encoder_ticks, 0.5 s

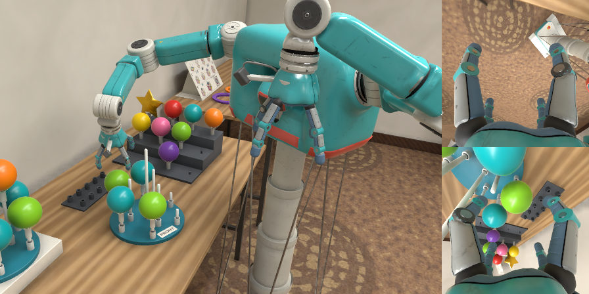R joints 61 52 -74 85 -105 95 -53, 445 -352 992, -22 -30 -93, 19 -95 26, 112, tips 0 -63 123, 63 0 123, 0 63 123, -62 0 123. L joints 78 69 -43 98 -79 116 -41, 440 332 1324, 0 0 -100, 0 -100 0, 126, tips 0 73 123, 73 0 123, 0 -73 123, -73 0 123. Torso joints 628. Base. Camera 934 735 1602, -59 -68 -43, -78 62 7
2736,2640,1200,3018,857,3125,1440,112,0,-63,123,63,0,123,0,63,123,-62,0,123,2937,2833,1556,3158,1148,3364,1583,126,0,73,123,73,0,123,0,-73,123,-73,0,123,628,0,0,2048

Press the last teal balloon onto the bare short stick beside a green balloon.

2677,2836,1213,3105,869,3071,1342,113,0,-63,123,63,0,123,0,63,123,-63,0,123,2937,2833,1556,3158,1148,3364,1583,126,0,73,123,73,0,123,0,-73,123,-73,0,123,628,0,0,2048
